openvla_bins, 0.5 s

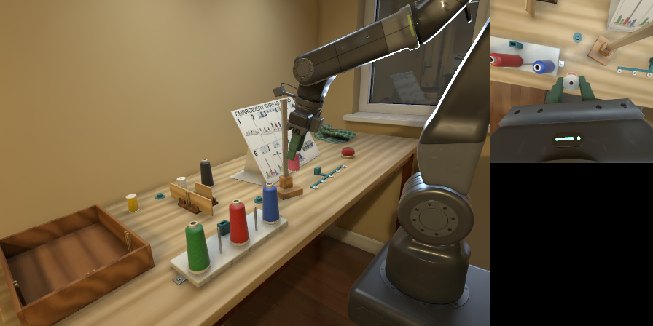R 132 -27 762, -18 87 46, 49 -32 81, 30. Base. Camera 419, -7 -94 -33

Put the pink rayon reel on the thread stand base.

78 117 81 124 59 104 48 128 128 128
